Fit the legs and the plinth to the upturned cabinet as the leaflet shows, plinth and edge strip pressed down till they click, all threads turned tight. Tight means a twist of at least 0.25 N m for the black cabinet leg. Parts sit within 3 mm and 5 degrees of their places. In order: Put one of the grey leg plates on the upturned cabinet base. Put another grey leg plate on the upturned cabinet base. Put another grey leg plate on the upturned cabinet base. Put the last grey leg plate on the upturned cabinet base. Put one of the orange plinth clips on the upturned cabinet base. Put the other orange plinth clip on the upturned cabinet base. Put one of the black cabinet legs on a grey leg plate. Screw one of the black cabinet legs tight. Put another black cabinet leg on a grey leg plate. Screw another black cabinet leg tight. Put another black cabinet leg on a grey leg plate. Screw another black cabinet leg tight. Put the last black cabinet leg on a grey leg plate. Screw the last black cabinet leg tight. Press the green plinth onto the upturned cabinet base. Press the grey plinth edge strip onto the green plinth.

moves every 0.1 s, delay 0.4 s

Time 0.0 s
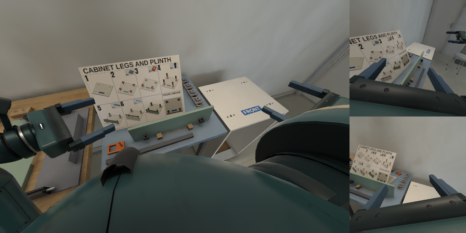C552 R580561318444512582574462556110e581600221 L451562300567525570570512429110e424609219 E480552

hold
B500499499
B500496498
B500491496
B501487493
B501483491
B501479489
B501475487
B501472485
B501469484
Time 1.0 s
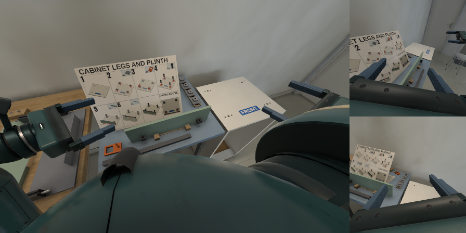C552 R580561318444512582574462556110e582600221 L451562300567525570570512429110e425609220 E480552

B501467483
B501465482
B501464481
B501462481
B501462481
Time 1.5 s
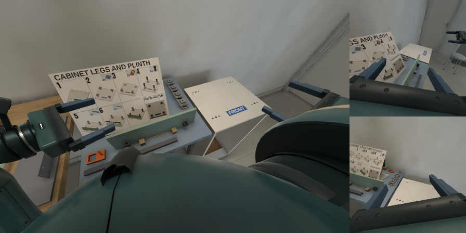C552 R580561318444512582574462556110e583600221 L451562300567525570570511429110e426609220 E480552

B501462480
B501463480
B501464481
B501465483
B501468484
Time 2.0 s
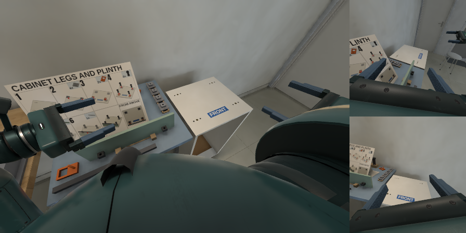C552 R580561318444512582574462556110e583600221 L451562300567525570570511429110e426609220 E480552

B501470484
B501473485
B500476488
B500480490
B501484492
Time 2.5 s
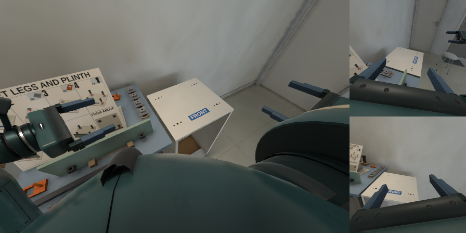C552 R580561318444512582574462556110e583600221 L451562300567525570570512429110e426609220 E480552

B501488493
B500492496
hold
B501498499
B503495496
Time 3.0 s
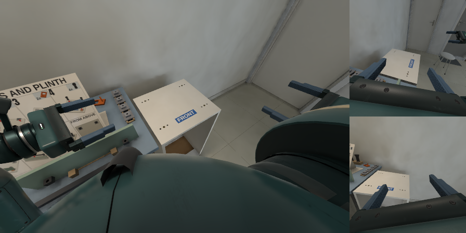C552 R580561318444512582574462556110e582600221 L451562300567525570570512429110e425609219 E480552

B505489493
B507484491
B508480488
B510476486
B512472484
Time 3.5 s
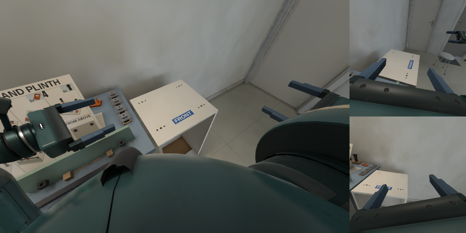C552 R580561318444512582574462556110e582600221 L451562300567525570570511429110e425609220 E480552

B513470482
B514467480
B515465479
B515463478
B515463477
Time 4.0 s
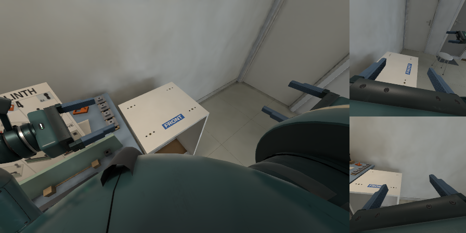C552 R580561318444512582574462556110e583600222 L451562300567525570570511429110e426609221 E480552

B516463477
B516463478
B515463479
B514465479
B514467480
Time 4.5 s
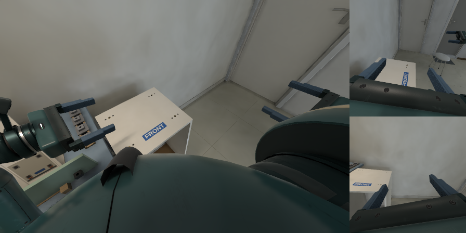C552 R580561318444512582574462556110e583600222 L451562300567525570570512429110e426609221 E480552

B513470482
B512473484
B510477486
B508481488
B506486491
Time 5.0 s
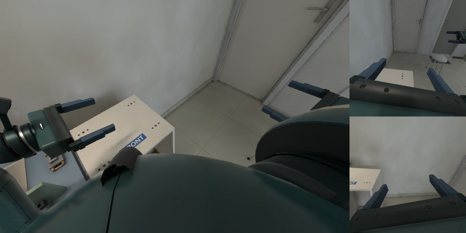C552 R580561318444512582574462556110e583600222 L451562300567525570570511429110e426609221 E480552

B504490494
B503495497
hold
hold
hold
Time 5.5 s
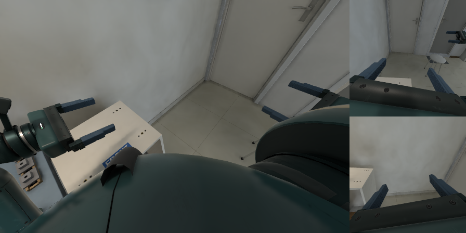C552 R580561318444512582574462556110e582600221 L451562300567525570570512429110e425609219 E480552

hold
hold
E502500
E517496
E546489
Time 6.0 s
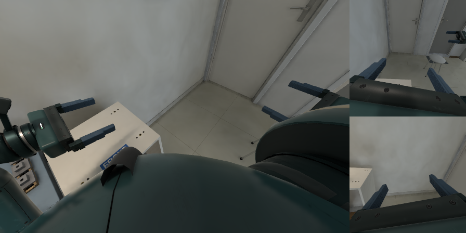C552 R580561318444512582574462556110e581600221 L451562300567525570570511429110e424609219 E480552

E580480
E610473
E629468
E633467
E622470
E596477
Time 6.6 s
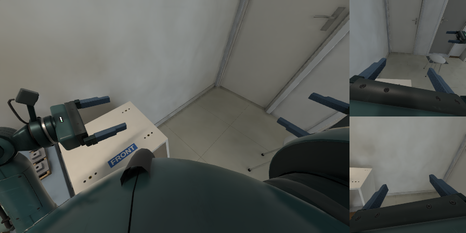C549 R597562298463512592584462539110e578601203 L467563308580525554553511416110e424611235 E493549

E560486
hold
hold
hold
hold
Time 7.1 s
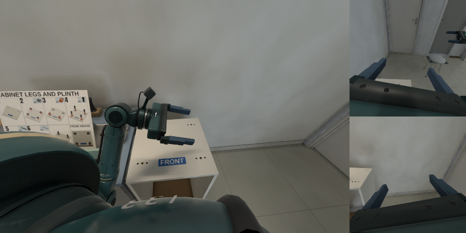C540 R620566225525512596591462481110e549605160 L522567311597525496493511401110e444614277 E529540

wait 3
L501499501501500500500
L503498502502499499500
L506496505505499499500e500498506
L510494507508499498500e500497511
L513491510511498498500e501496514
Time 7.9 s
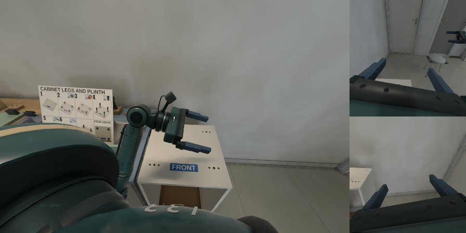C539 R620566217531512594589462475110e544605157 L528567309596525489486512402110e447615281 E533539

L516488511515497497500e502495516
L518485513518496496500e502493519
L521483515521496496500e502492522
L523479515525496495500e502489525
L524476513529495494500e502487526
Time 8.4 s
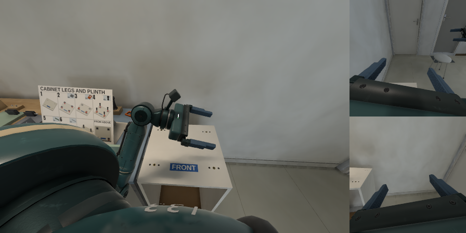C539 R620566217531512594589462475110e544605157 L532564313597523495489526404110e448613287 E533539

L524473512533495494500e502485528
L525470510537495494500e501481530
L524468505540495493500e500479530
L522467500543495493500e499476530
L521466494547496493500e498473531
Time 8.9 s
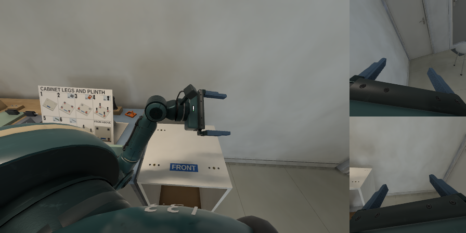C539 R620566217531512594589462475110e544605157 L545553320599512511500567426110e449606301 E533539

L520467487551497493500e497470530
L517473480554498493500e495468528
L515479473557500494500e493466526
L512489467558501494500e492464524
L508499462561503494500e489461523
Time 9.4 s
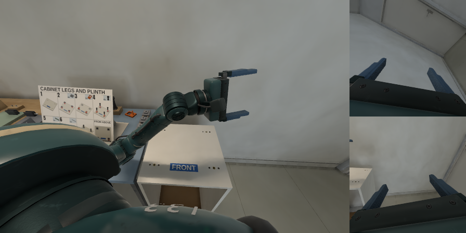C539 R620566217531512594589462475110e544605157 L557535320597486519514599498110e449592318 E533539

L503508459565505494500e488459520
L498512459569508492500
L493516462569510490500
L489521469567512489500e494463511
L487528478565514490500
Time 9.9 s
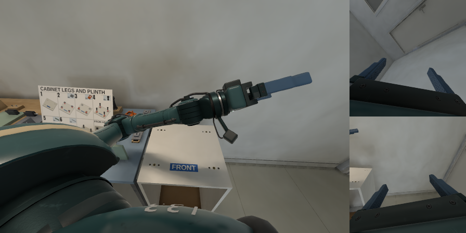C539 R620566217531512594589462475110e544605157 L563529303594468489525545586110e445573330 E533539

L485538489563515493500
L482545502562516496500
L480548518559516500500
L477547532555516504500
L473544544552516507500e493470500
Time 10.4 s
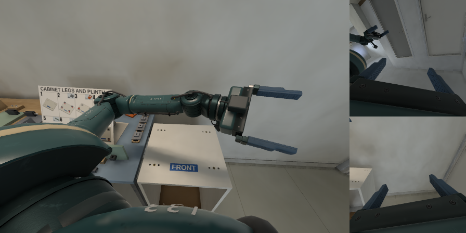C539 R620566217531512594589462475110e544605157 L558542287582498442540431560110e441554336 E533539

L470537552548515510500e492469498
Re501502499 L467529559544513512500e492473497
L464520562539511514500e491478496
L462511562535509516500
L461505559531507517500
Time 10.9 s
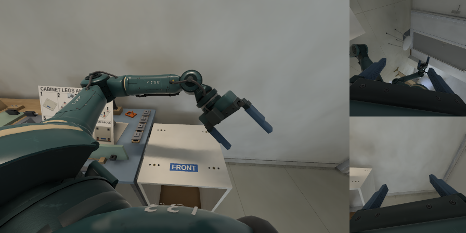C539 R620567217531512594589462475110e544606157 L546567303561563452546422458110e437538336 E533539

L462498554527505517500
L463493548523504517500e493483495
L466490541519502515500
L470488534515501513500
L474489527512500511500
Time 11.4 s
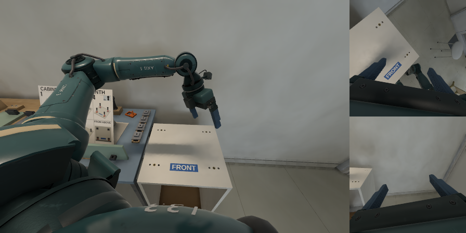C539 R620566217531512594589462475110e544605157 L525574336533594497548481414110e432528334 E533539

L480491520509500509500
L486493513506500507500
L491496508503500504500
hold
hold
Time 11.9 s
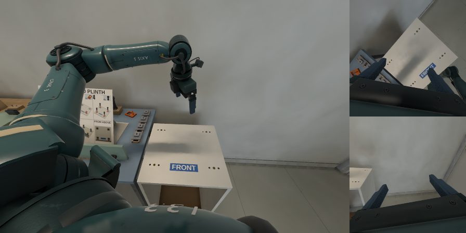C539 R620566217531512594589462475110e544605157 L508568356509596525545519413110e429523332 E533539

hold
L501499500501500500500
L500500500501499500460
L492506500499496499460
L481514500498491498460
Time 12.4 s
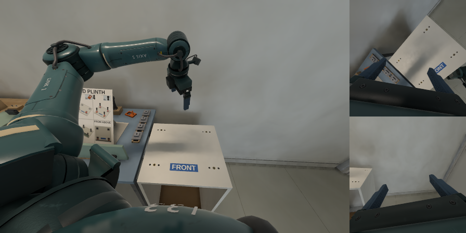C539 R620566217531512594589462475110e544605157 L505566359504596529544525414110e429522331 E533539

L471522501498486497460
L465528501498482496460
L461531501498480495468
L460531501498480495500
L459531501498480495500
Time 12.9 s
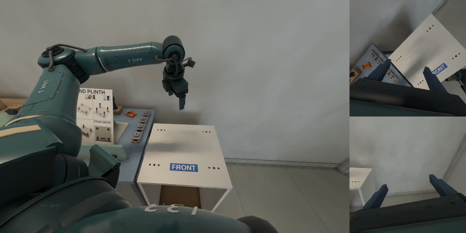C539 R620566217531512594589462475110e544605157 L498572359503596529555522420078e423526329 E533539

L460531501499480495500
L460531501500480495500
L459530501500480495500
L459530501500481495500
L460530502501480495500
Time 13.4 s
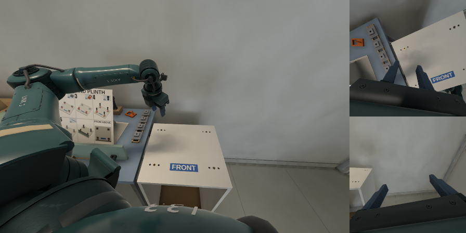C539 R620566217531512594589462475110e544605157 L476588359502596527583513445046e405536319 E533539

L462529502502481495500
L463528502502482496500
L470522501502486497500
L479516501501490498500e493505485
L489508501501494499500
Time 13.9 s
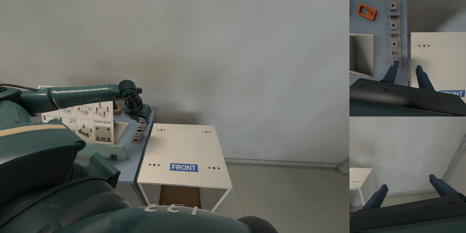C539 R620566217531512594589462475110e544605157 L455605359502596529598504479046e391541304 E533539

L496502500
L500500499500500500500
L500500500
hold
hold
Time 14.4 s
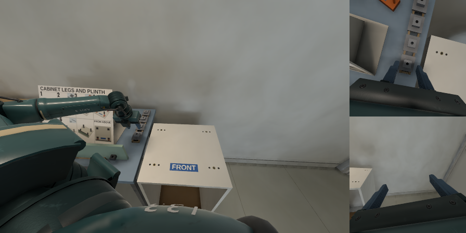C539 R620566217531512594589462475110e544605157 L445612359501595531600501496046e387543297 E533539

L501509501
L502519501
L502525501500501500500
L501525501
L500521501
L500515500
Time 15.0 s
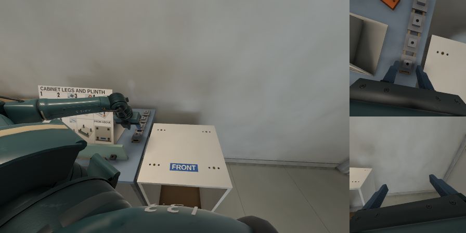C539 R620566217531512594589462475110e544605157 L446616360501595531600501495046e388543299 E533539

L500508500
hold
hold
hold
L500500500500500500460
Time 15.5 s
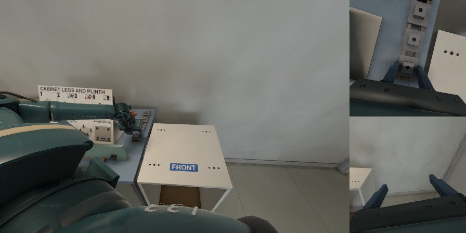C539 R620566217531512594589462475110e544605157 L446626360501595531600500495046e390542302 E533539

L500500500500500500460
L500500500500500500460
L500500500500500500464
hold
hold
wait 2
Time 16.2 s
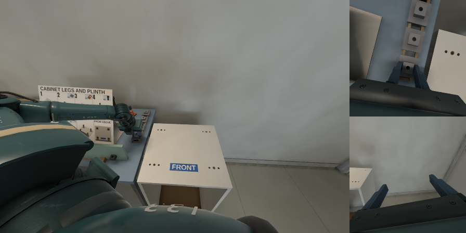C539 R620566217531512594589462475110e544605157 L446626360501595531600500495028e390542302 E533539

L503487500500502500500
L508474501500505500500
L525472503500512500500
L541477505500520500500
L552484506500524500500
L555489507500524500500
Re500499500 L557494507500524500500e532491535
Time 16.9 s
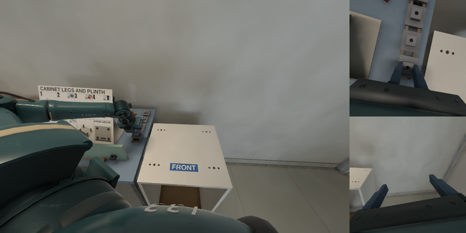C539 R620566217531512594589462475110e544605157 L449619360503595531599500489027e390542302 E533539

L557498506500524500500
L557499507500524499500
L556502506500524499500
L556504505500525499500
L555505505500524499500
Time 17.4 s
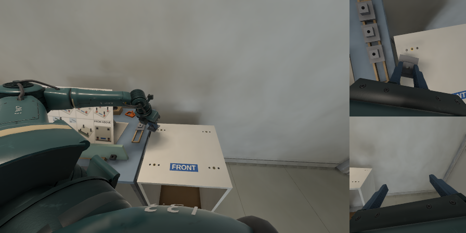C539 R620566217531512594589462475110e544605157 L477612364515595526585501448027e406539320 E533539

L555506505500524499500e547501520
L555508505501524500500e549502517
L554510505501524500500
L553511505500524499500
L551512505500523499500
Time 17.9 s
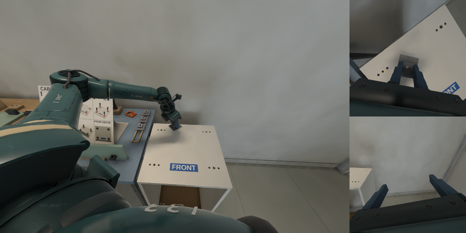C539 R620566217531512594589462475110e544605157 L507614367526595516553500415027e429539334 E533539

L547513505501522499500
L537511503501518499500
L525508502501512500500
L511504502500506500500
L503501501
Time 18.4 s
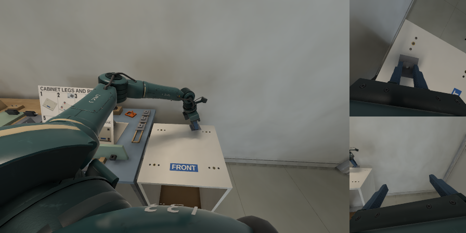C539 R620566217531512594589462475110e544605157 L536620370530595503511500401027e457546338 E533539

hold
hold
hold
hold
L500500500
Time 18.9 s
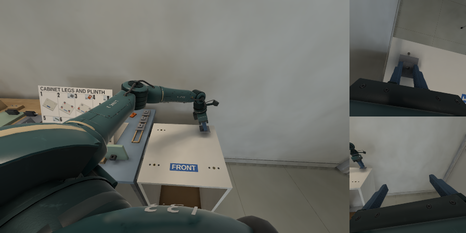C539 R620566217531512594589462475110e544605157 L545623371531595498495500400027e465549337 E533539

L503501500
L509502501
L511504500500501500500
L508506500
L504505501
L502503501
L501504500
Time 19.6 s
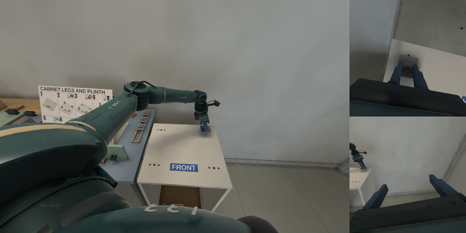C539 R620566217531512594589462475110e544605157 L548624372531595498495500400027e469550337 E533539

L500506500
L499508500
L500508500
L500506500
L500503500
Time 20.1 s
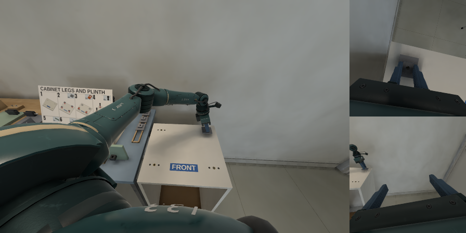C539 R620566217531512594589462475110e544605157 L549627372531595498495500400027e471552336 E533539

hold
hold
L499501500
L499500500500500500519
hold
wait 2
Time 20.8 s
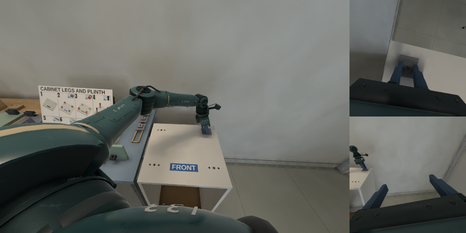C539 R620566217531512594589462475110e544605157 L549629372531595499495500400027e471553336 E533539

hold
hold
L496487500500497500500
L489474501500493500500
L474470503500486500500
L459475503500479500500
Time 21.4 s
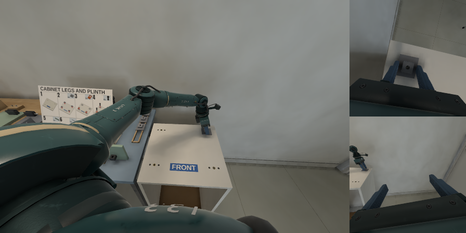C539 R620566217531512594589462475110e544605157 L549629372531595499495500400046e471553336 E533539

L450480504499476500500e449477502
L446485503499476500500e448481497
L445490503499476500500e451486493
L444494504500476501500
L444496504500476501500
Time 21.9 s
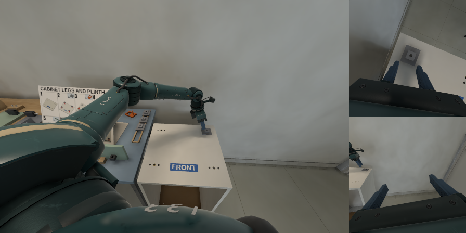C539 R620566217531512594589462475110e544605157 L535617373530595507520501402046e451542338 E533539

L444498503499476500500
L442500503499476500500
L443501503499476501500
L443503503500476501500
L444505503500476501500
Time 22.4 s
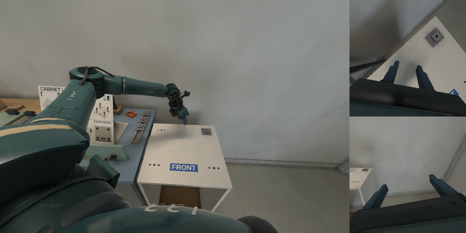C539 R620566217531512594589462475110e544605157 L505612374525595519561501421046e425537332 E533539

L443507503499476501500
L443508502499476500500
L445510502500476500500
L450510502500478501500
L460509501500483501500
